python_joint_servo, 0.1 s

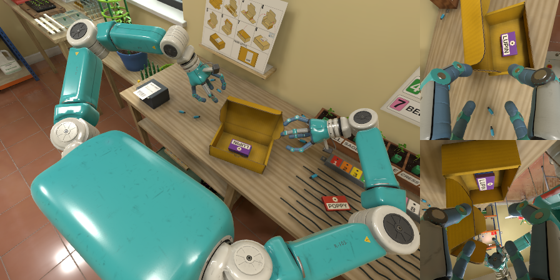R joints 78 60 -57 73 140 -86 -112, 515 -198 185, -25 77 -58, -70 28 66, 69, tips 0 -42 123, 41 0 123, 0 40 123, -40 0 123. L joints 111 65 -75 112 -74 63 -58, 464 91 259, 32 -44 -84, -69 -71 11, 67, tips 0 40 123, 40 0 123, 0 -40 123, -40 0 123. Torso joints 313. Base. Camera -19 -229 733, 51 34 -79, 59 -81 3
right.servo_j([1.366, 1.053, -0.989, 1.273, 2.447, -1.508, -1.954])
right.gripper.move(0.069)
right.move_thumb(0.000, -0.042, 0.123)
right.move_index(0.041, 0.000, 0.123)
right.move_middle(0.000, 0.040, 0.123)
right.move_ring(-0.040, 0.000, 0.123)
left.servo_j([1.943, 1.134, -1.304, 1.954, -1.287, 1.098, -1.008])
left.gripper.move(0.067)
left.move_thumb(0.000, 0.040, 0.123)
left.move_index(0.040, 0.000, 0.123)
left.move_middle(0.000, -0.040, 0.123)
left.move_ring(-0.040, 0.000, 0.123)
torso.move(0.313)
base.move(0.000, 0.000, 0.000)

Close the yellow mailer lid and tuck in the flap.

right.servo_j([1.425, 0.959, -0.984, 1.079, 2.457, -1.611, -1.981])
right.move_thumb(0.000, -0.041, 0.123)
right.move_middle(0.000, 0.041, 0.123)
left.servo_j([1.716, 1.117, -1.199, 1.707, -0.974, 1.087, -1.392])
left.gripper.move(0.068)
left.move_middle(0.000, -0.041, 0.123)
left.move_ring(-0.041, 0.000, 0.123)
